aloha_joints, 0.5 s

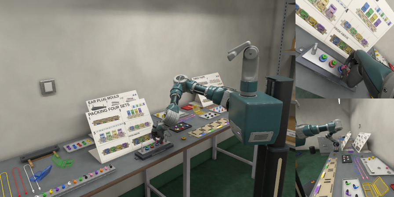R joints 105 45 -121 122 59 -94 134, 486 -201 49, 3 -4 -100, 58 -81 5, 1, tips 18 35 106, 18 59 108, 7 45 66, -10 41 59, -22 41 53. Torso joints 605. Base. Camera 542 991 668, -1 -96 -27, -100 2 -5
[1.841, 0.790, -2.111, 2.133, 1.022, -1.643, 2.333, 0.01, 0.018, 0.035, 0.106, 0.018, 0.059, 0.108, 0.007, 0.045, 0.066, -0.010, 0.041, 0.059, -0.022, 0.041, 0.053, 0.605, 0.000, 0.000, 0.000]

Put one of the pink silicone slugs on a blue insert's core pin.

[1.817, 0.784, -2.119, 2.123, 1.000, -1.633, 2.344, 0.00, 0.018, 0.039, 0.105, 0.018, 0.056, 0.107, 0.007, 0.045, 0.066, -0.010, 0.041, 0.059, -0.021, 0.041, 0.053, 0.605, 0.000, 0.000, 0.000]
